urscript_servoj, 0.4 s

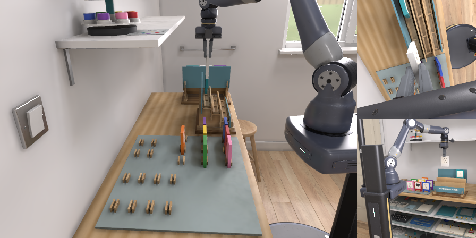R joints 49 38 59 1 83 -132, 413 -400 356, 1 1 -100, -99 12 -1, 11. Torso joints 591. Base. Camera 595 812 581, -3 -91 -40, -100 5 -2
servoj([0.8532, 0.6684, 1.0243, 0.0136, 1.4447, -2.3085])
rq_move(229)
set_torso([0.591])
set_base([0.000, 0.000, 0.0000])

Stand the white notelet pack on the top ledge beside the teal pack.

servoj([0.9294, 0.8403, 0.9572, 0.0116, 1.3379, -2.3849])
rq_move(234)
